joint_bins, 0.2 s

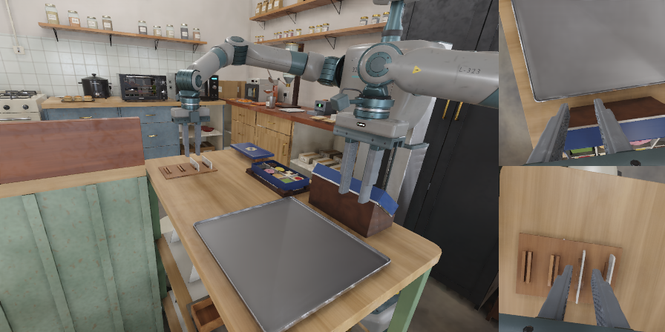R joints 103 32 -122 79 107 -67 128, 705 -262 60, 0 0 -100, -100 -5 0, 30. L joints 79 57 -77 122 87 -97 66, 508 299 113, 0 0 -100, 4 -100 0, 39. Torso joints 681. Base. Camera 950 603 345, -47 -81 -35, -87 48 5

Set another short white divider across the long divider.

125 128 128 128 126 130 129 60 128 128 128 128 128 128 128 78 128 128 128 128
